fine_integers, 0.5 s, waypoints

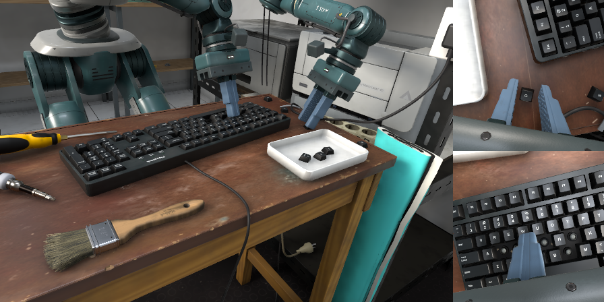R 464 79 35, 40 -1 -91, -1 -100 1, 0. L 563 213 21, -18 -33 -93, -88 48 -1, 28. Base. Camera 921 -359 289, -64 60 -49, 65 75 7
46365,7912,3496,30656,-213,6486,0,56274,21264,2148,14236,-24073,2861,2800,0,0,0

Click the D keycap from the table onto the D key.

46377,7912,1658,30730,-202,6245,0,56435,21335,1746,14215,-24006,2816,2400,-1,0,0
